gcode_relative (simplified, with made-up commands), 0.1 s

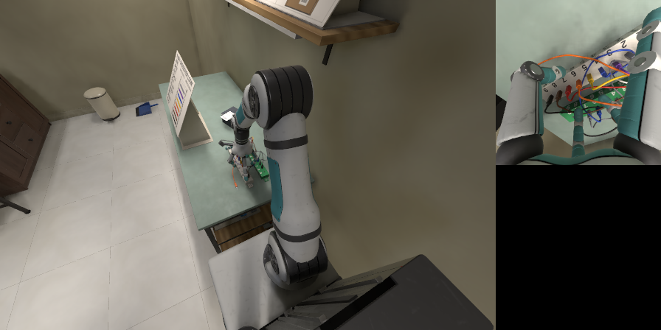R 557 -73 70, 0 -1 -100, 5 -100 1, 76, tips 0 -45 147, 113 -36 129, 27 37 146, -28 39 147, -110 -36 131. Base. Head -25 51. Camera 11 154 780, 57 -27 -78, -42 -91 0

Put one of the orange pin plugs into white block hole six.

G91 G1 X0.1 Y-0.1 Z1.0 A0.0 B0.0 C0.0 S75.6
